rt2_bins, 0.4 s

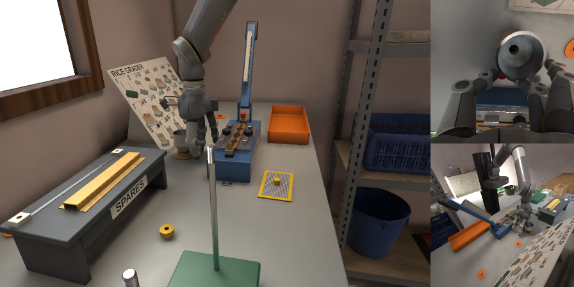R 620 -309 35, 0 1 -100, -13 -99 -1, 13, tips 0 -20 176, 30 94 176, 0 17 178, -30 94 176. Base. Camera 482 397 356, 11 -91 -39, -99 -11 -4

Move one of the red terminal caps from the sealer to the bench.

0 128 128 120 128 128 128 255 128 128 128 128 128 128 128 128 128 128 128 128 128 128 128
